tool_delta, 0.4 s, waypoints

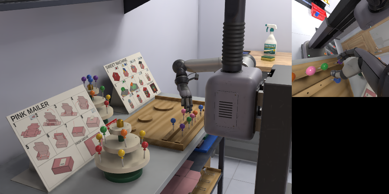R 170 542 1405, -1 100 -1, 13 0 -99, 38, tips 12 14 105, 20 65 105, 5 64 105, -8 34 55. Base. Camera 676, -1 32 95, 100 3 0

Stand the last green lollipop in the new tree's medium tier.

R512494527501501496501t500500500i500500500m500500500r500500500 B500500500
